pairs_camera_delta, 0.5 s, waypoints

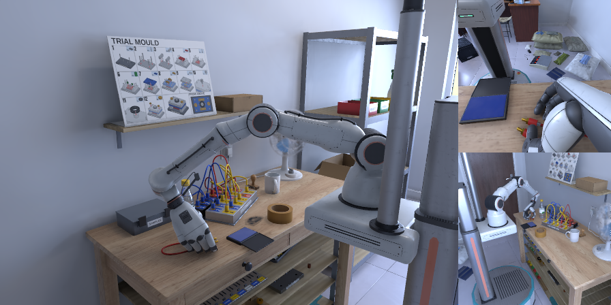R -66 334 1244, 37 71 60, 42 45 -79, 13, tips 25 42 154, 25 91 157, 9 61 105, -15 57 94, -30 56 85. Base. Camera 641, 0 -97 -25

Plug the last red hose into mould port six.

position x=+2 y=+3 z=+0 rotation rx=-0.3 ry=+0.2 rz=-0.2 grip=-2 thumb thumb_x=-2 thumb_y=+2 thumb_z=+1 index index_x=+0 index_y=-2 index_z=+0 middle middle_x=+0 middle_y=+0 middle_z=+0 ring ring_x=+0 ring_y=+0 ring_z=+0 little little_x=+0 little_y=+0 little_z=+0
